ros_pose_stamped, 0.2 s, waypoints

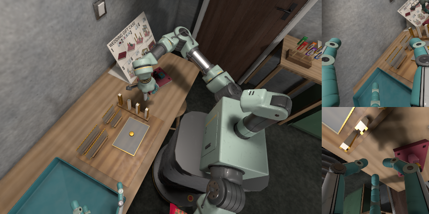R 427 -199 176, -13 -15 -98, 8 -99 14, 36, tips 0 -26 147, 23 13 147, -23 13 147. L 458 338 321, 68 -73 -7, -73 -68 -10, 142, tips 0 82 147, 71 -41 147, -71 -41 147. Camera 332 302 928, 1 -50 -86, -96 -24 13
right_pose: {position: {x: 0.4273, y: -0.1994, z: 0.1758}, orientation: {x: 0.994, y: 0.038, z: -0.069, w: 0.072}}
right_gripper: {position: 0.0363}
right_thumb: {thumb_x: 0.0000, thumb_y: -0.0262, thumb_z: 0.1465}
right_index: {index_x: 0.0228, index_y: 0.0130, index_z: 0.1467}
right_middle: {middle_x: -0.0226, middle_y: 0.0129, middle_z: 0.1467}
left_pose: {position: {x: 0.4582, y: 0.3378, z: 0.3213}, orientation: {x: 0.656, y: -0.324, z: 0.638, w: 0.239}}
left_gripper: {position: 0.1421}
left_thumb: {thumb_x: 0.0000, thumb_y: 0.0820, thumb_z: 0.1466}
left_index: {index_x: 0.0711, index_y: -0.0410, index_z: 0.1465}
left_middle: {middle_x: -0.0711, middle_y: -0.0410, middle_z: 0.1465}

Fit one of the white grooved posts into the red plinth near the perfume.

right_pose: {position: {x: 0.4196, y: -0.1612, z: 0.1755}, orientation: {x: 0.998, y: -0.041, z: -0.032, w: 0.036}}
right_gripper: {position: 0.0367}
right_thumb: {thumb_x: 0.0000, thumb_y: -0.0260, thumb_z: 0.1466}
right_index: {index_x: 0.0229, index_y: 0.0130, index_z: 0.1469}
right_middle: {middle_x: -0.0230, middle_y: 0.0131, middle_z: 0.1468}
left_pose: {position: {x: 0.4581, y: 0.3378, z: 0.3215}, orientation: {x: 0.656, y: -0.324, z: 0.638, w: 0.239}}
